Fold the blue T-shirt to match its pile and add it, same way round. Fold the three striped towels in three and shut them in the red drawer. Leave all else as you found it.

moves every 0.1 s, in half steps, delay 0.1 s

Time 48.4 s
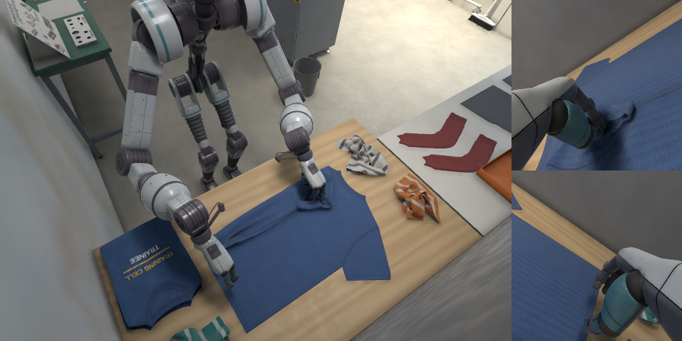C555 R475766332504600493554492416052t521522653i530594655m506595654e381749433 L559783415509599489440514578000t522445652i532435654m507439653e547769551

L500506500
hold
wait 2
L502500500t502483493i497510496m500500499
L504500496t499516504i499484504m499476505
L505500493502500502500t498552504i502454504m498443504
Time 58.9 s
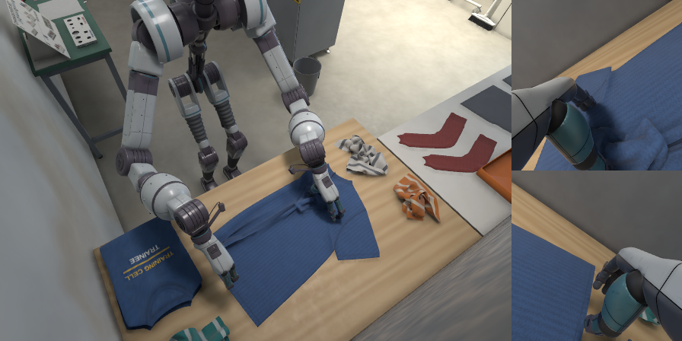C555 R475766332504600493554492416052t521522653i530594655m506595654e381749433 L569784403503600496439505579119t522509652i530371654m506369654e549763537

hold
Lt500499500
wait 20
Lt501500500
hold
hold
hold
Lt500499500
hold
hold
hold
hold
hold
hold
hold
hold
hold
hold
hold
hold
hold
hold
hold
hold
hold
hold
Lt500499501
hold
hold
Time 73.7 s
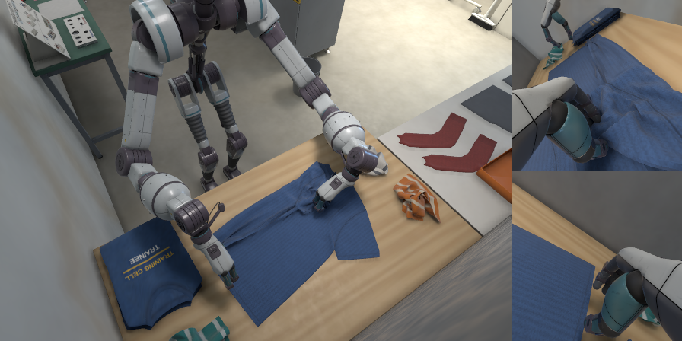C555 R475766332504600493554492416052t521522653i530594655m506595654e381749433 L571784407499600500580501559030t521469654i530420655m506418655e568743525

Lt500495500i500506500m500505500
Lt500494500i500506500m500505500
Lt500494500i500507500m500505500
Lt500494500i500507500m500505500
Lt500494500i500507500m500505500
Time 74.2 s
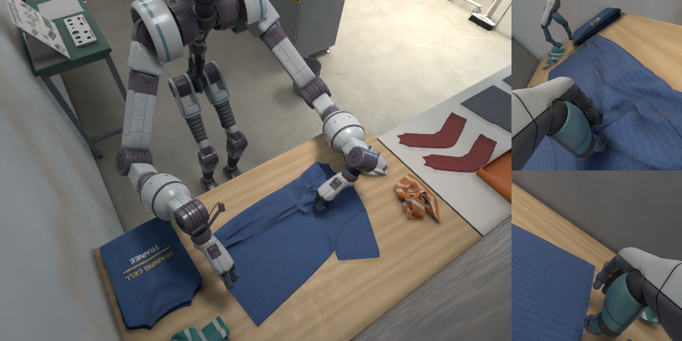C555 R475766332504600493554492416052t521522653i530594655m506595654e381749433 L571784407499600500580501559013t521461654i530429655m506426655e568743525

Lt500494500i500508499m500505500
Lt500494500i500508499m500506500
Lt500493499m500506499
Lt500496499i500504499m500506499
Lm500506500
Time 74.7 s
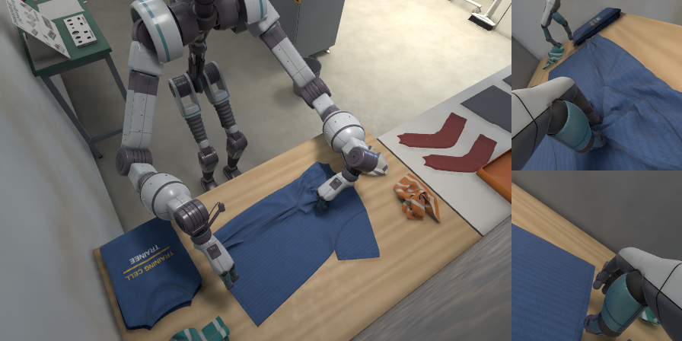C555 R475766332504600493554492416052t521522653i530594655m506595654e381749433 L571784407499600500580501559004t521457655i530434656m506433655e568743525

Lm500506500
Lt501484496i499512496m500503498
Lt502473491i499519493m501506495
Lt503464487i499524490m501509494
hold
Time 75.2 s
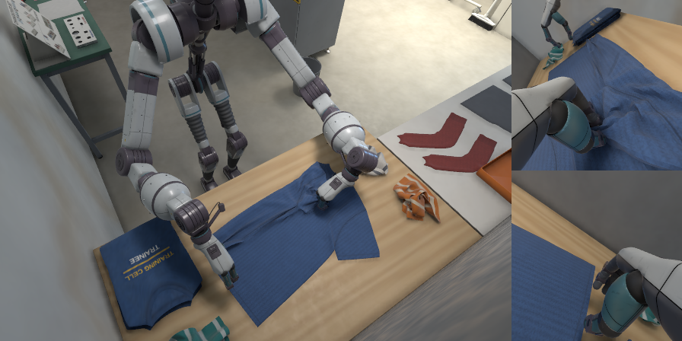C555 R475766332504600493554492416052t521522653i530594655m506595654e381749433 L571784407499600500580501559001t521457655i530436655m506435655e568743525

hold
Lt504466486
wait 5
L500494500
L500484502
L498474502
L498468504
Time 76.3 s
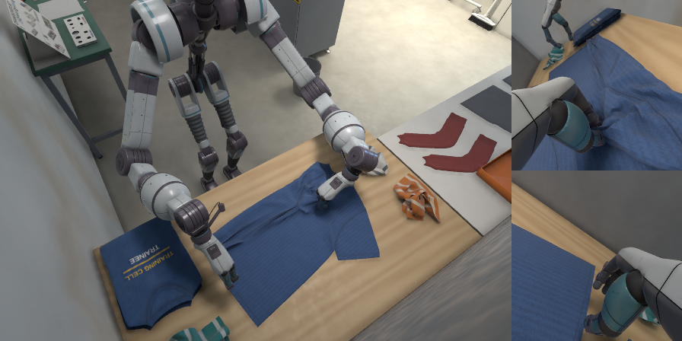C555 R475766332504600493554492416052t521522653i530594655m506595654e381749433 L571782407500600500580501559001t520456654i528435655m505435655e569743525

L499462506
L497458510
L495456513
L493458513
L493458515
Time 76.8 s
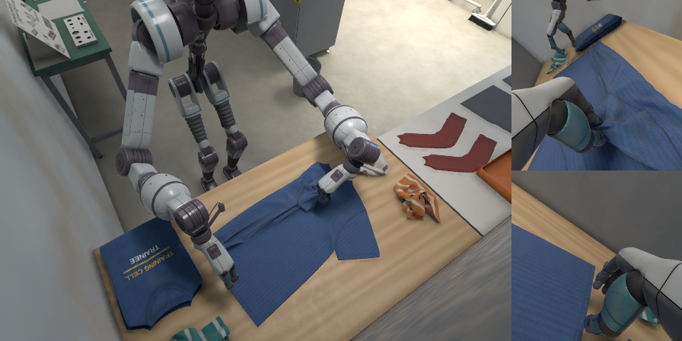C555 R475766332504600493554492416052t521522653i530594655m506595654e381749433 L570772409500600499580501559001t520456654i528435655m505435655e571741527

L492460517
L490462521
L488464523
L488466525
L486466525
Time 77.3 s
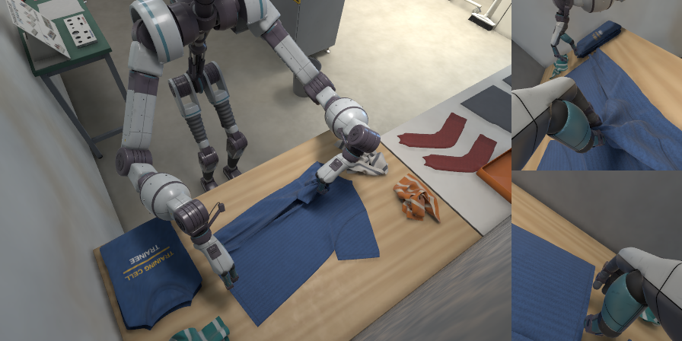C555 R475766332504600493554492416052t521522653i530594655m506595654e381749433 L567762414500600499580500560001t520456654i528435655m505435655e574741530

L488470525
L488476523502500500500
L490482519
L493488513
L497492506
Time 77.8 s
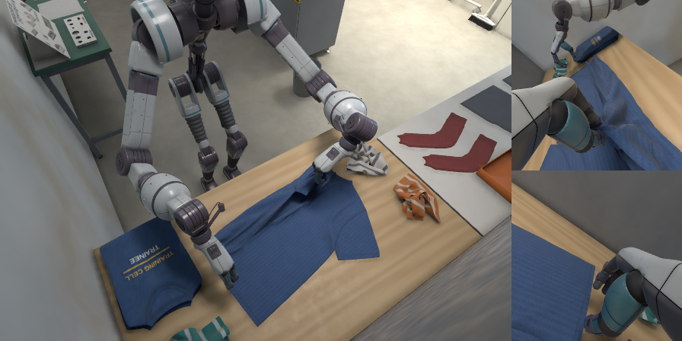C555 R475766332504600493554492416052t521522653i530594655m506595654e381749433 L564754420500600500580500560001t520456654i528435655m505436655e575741534

hold
L500500500
hold
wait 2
R495500507t500502500i500498500m500499500
R488500517502500500500t500506500i500495500m500495500
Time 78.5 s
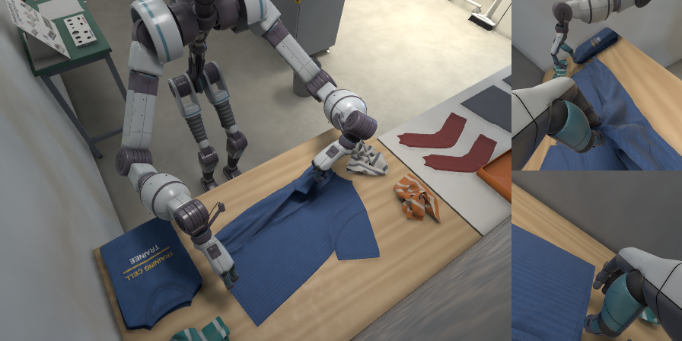C555 R475766332504600493554492416052t521522653i530594655m506595654e381749433 L564753421500600500580500560001t520456654i528435655m505436655e576741534

R480502526502498502500
R475506532504498502500i500496500m500495500
R471510539506498503500t500506499i500496500m500499500
R470516543506498503500t500501500i500499500m500499500
R471522539506496503500
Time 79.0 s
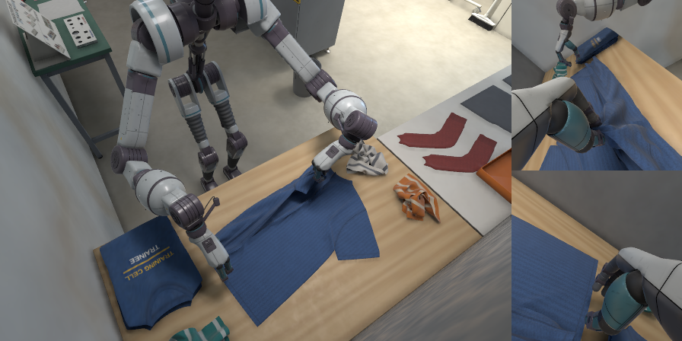C555 R470767339503600496555495417040t522528653i530588655m506589654e374750437 L564753421500600500580500560001t520456654i528435655m505436655e576741534

R473530537509496505500
R478536528
R486538519
R493534511
R496524504
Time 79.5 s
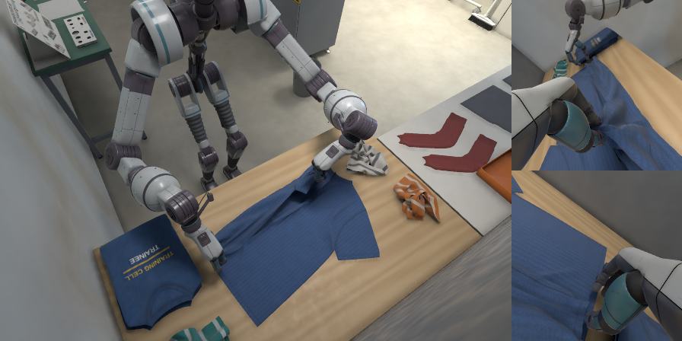C555 R463775348500600500557500418040t522528653i530588655m506589654e367752442 L564753421500600500580500560001t520456654i528435655m505436655e576741534

R498514502
hold
hold
hold
R500504500
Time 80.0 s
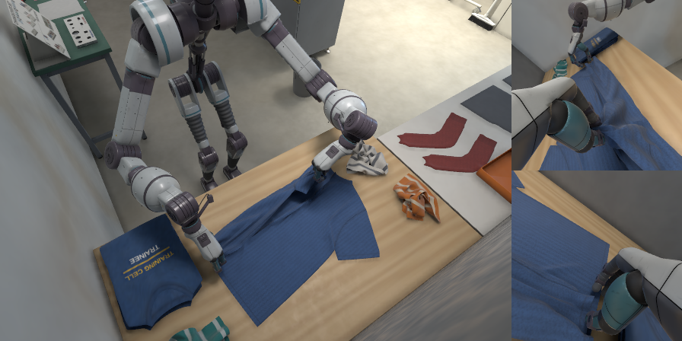C555 R463779349500600500557500418040t522528653i530588655m506589654e366753444 L564753421500600500580500560001t520456654i528435655m505436655e576741534

R500508500
R500512500
R500514500
R500518500
R500518500
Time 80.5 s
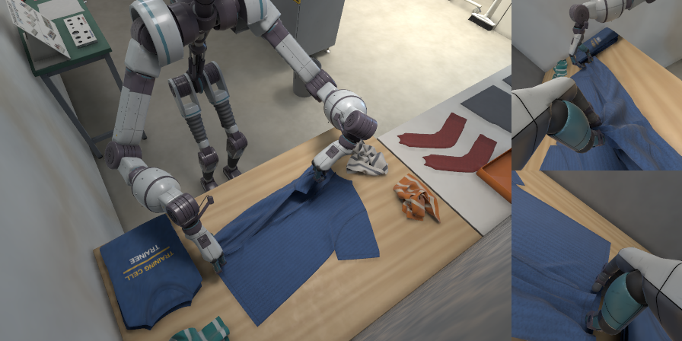C555 R463781349500600500557500418040t522528653i530588655m506589654e366753445 L564753421500600500580500560001t520456654i528435655m505436655e576741534

R500514500
R500510502
hold
Rt500499500
hold
hold
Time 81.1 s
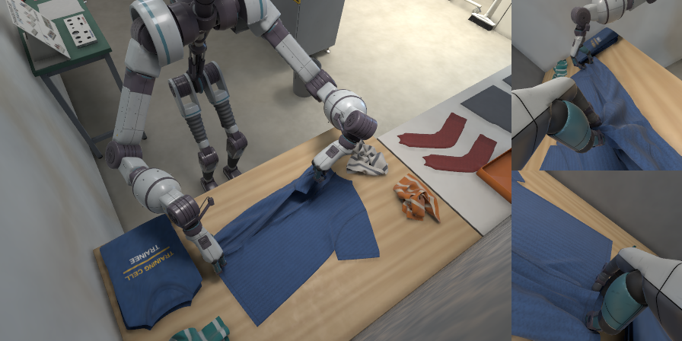C555 R463784349500600500557500418040t521528653i530588655m506589654e366754446 L564753421500600500580500560001t520456654i528435655m505436655e576741534

Rt500503500i500497500m500497500
Rt500505500i500495500m500496500
Ri500495500m500496500
Rt500505500i500495500m500496500
Rt500505500i500495500m500496500
Ri500495500m500496500
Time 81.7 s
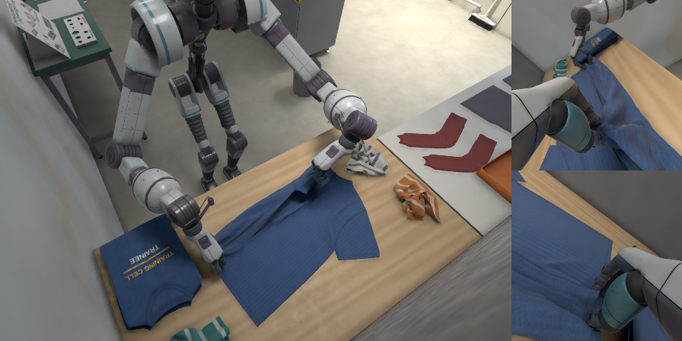C555 R463784349500600500557500418029t521533653i530582655m506583654e366754446 L564753421500600500580500560001t520456654i528435655m505436655e576741534

Rt500505500i500495500m500496500
Rt500505500i500495500m500496500
Rt500505500i500495500m500496500
Rt500506500i500494500m500495500
Rt500506500i500494500m500495500
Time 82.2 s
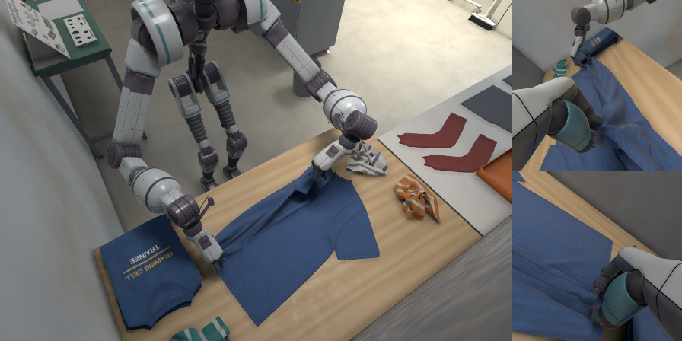C555 R463784349500600500557500418016t521539654i530574655m506577654e366754446 L564753421500600500580500560001t520456654i528435655m505436655e576741534

Rt500506499i500494499m500495500
Rt500507499i500494499m500495500
Rt500506500i500495500m500495500
Ri500496500m500495500
Rt500505500i500495500m500495500
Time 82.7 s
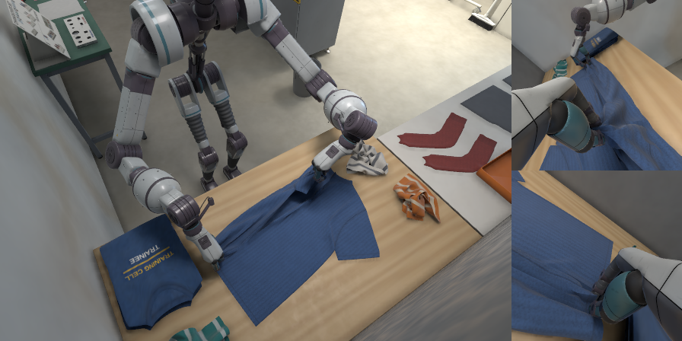C555 R463784349500600500557500418001t521546654i530566655m506570655e366754446 L564753421500600500580500560001t520456654i528435655m505436655e576741534

Rt500508499i500495499m500495500
Rt500509499m500494500
Rt501504499i500497499m500494500
Rt502514496i499490497m500497498
Rt503525491i499482493m501494496
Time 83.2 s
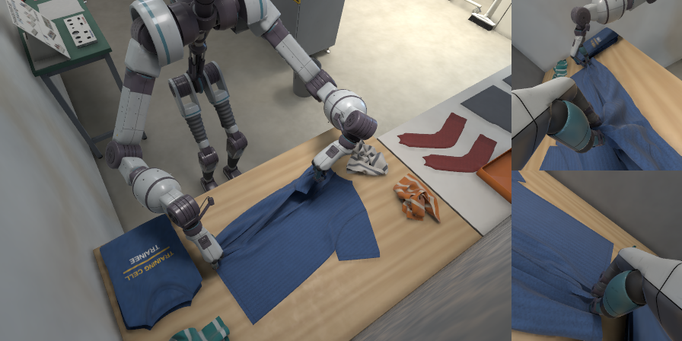C555 R463784349500600500557500418000t521548655i530565655m506562655e366754446 L564753421500600500580500560001t520456654i528435655m505436655e576741534

Rt504533486i498477490m501493495
hold
hold
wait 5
R500496498 L496496502
R500488500 L493490507
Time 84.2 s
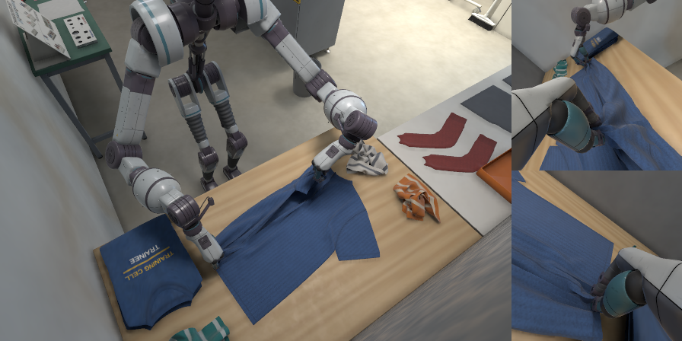C555 R463784349500600500557500418000t520553653i532563655m506561653e366754446 L564753421500600500580500560001t520456654i528435655m505436655e576741534

R498480502 L487482513
R498474504 L484478518
R497470506 L480478522
R495468507 L478478524
R491468509 L476478526
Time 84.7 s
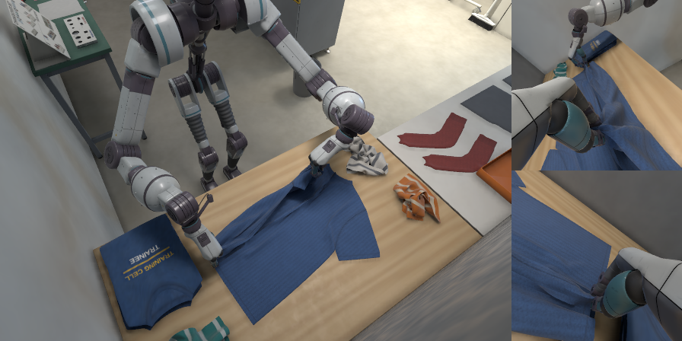C555 R463779350500600500557500418000t520553653i532563655m506561653e365753445 L560749424500600500580500560001t520456654i528435655m505436655e576741536

R491468513 L476480528
R490472517 L476482528
R488474519 L475484530
R484474522 L475484530
R482476526 L475488530
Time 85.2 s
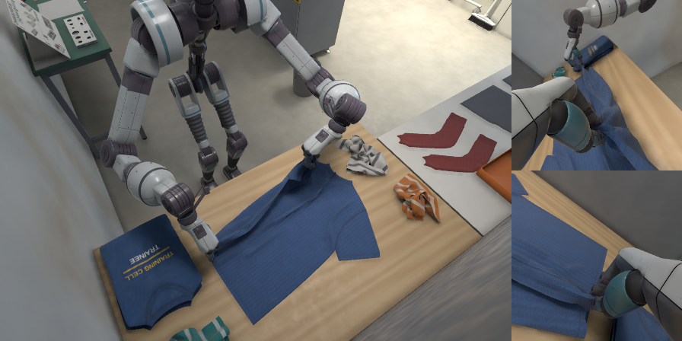C555 R460771353500600500557500418000t520553653i532563655m506561653e361751444 L555744431500600500580500560001t520456654i528435655m505436655e577743541

R482478526 L476490528
R484482524 L480492526
R488486517 L486494521
R489492513 L489498515
L495500507
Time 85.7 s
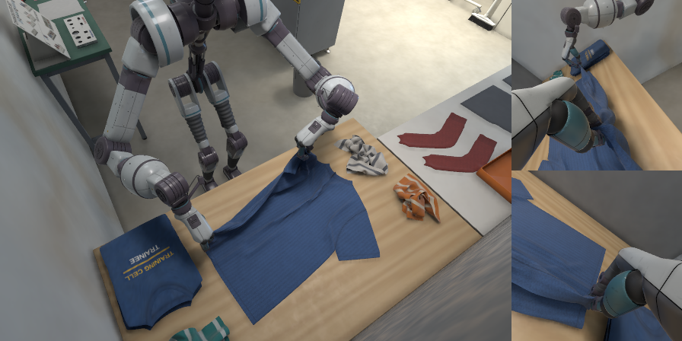C555 R456765359500600500557500418000t520553653i532563655m506561653e356750447 L548741439500600499580500560001t520456654i528435655m505436655e577745545

R498500502 L498500502
hold
hold
hold
hold
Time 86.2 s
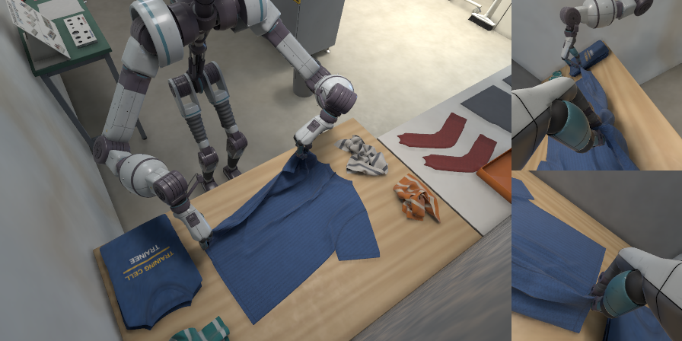C555 R455765360500600500557500418000t520553653i532563655m506561653e355750447 L548741440500600500580500560001t520456654i528435655m505436655e577745546

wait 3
R496500504 L495500507
R493500509 L485500515
R489500515 L478502526
R488498519 L473504535
R484498524 L467506539
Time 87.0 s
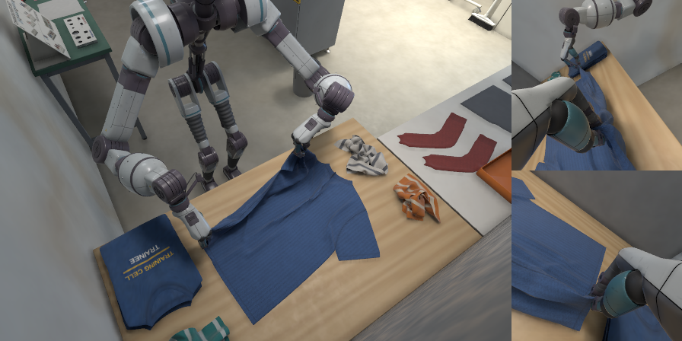C555 R454765362500600500557500418000t520553653i532563655m506561653e353750448 L545741443500600500580500560001t520456654i528435655m505436655e577746548

R482500524 L462510542
R482500524 L462512544e487522533
R482502524 L462514544e485522534
R480500524 L464514544e487520535
R480500524 L464516542
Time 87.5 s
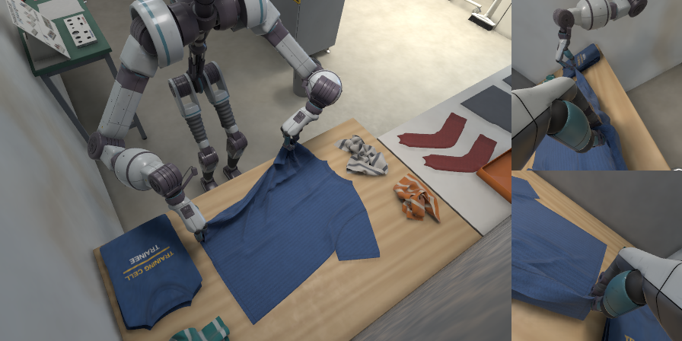C555 R449765368500600500557500418000t520553653i532563655m506561653e347750453 L536744454500600500580500560001t520456654i528435655m505435655e574751557

R482500524 L462520542
R482498522 L461520540
R482502524 L463522540
R482504524 L465524539502502502500
R484506522 L465530537
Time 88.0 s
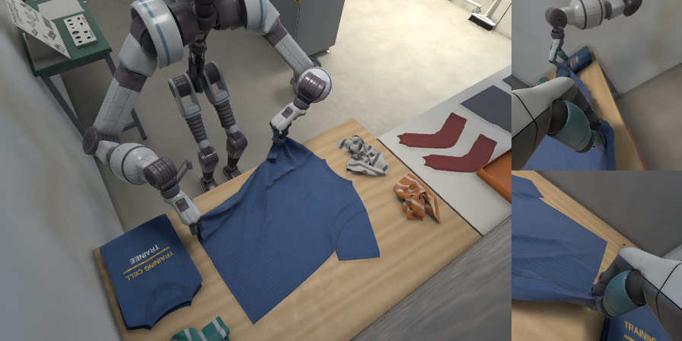C555 R444765374500600500557500418000t520553653i532563655m506561653e341749458 L526749465501600500580500560001t520456654i528435655m505435655e571755567

R484510520 L467534533
R484514518 L467538533e476522544
R484514518 L469538533
R484516518 L469538531
R484516520 L469538531
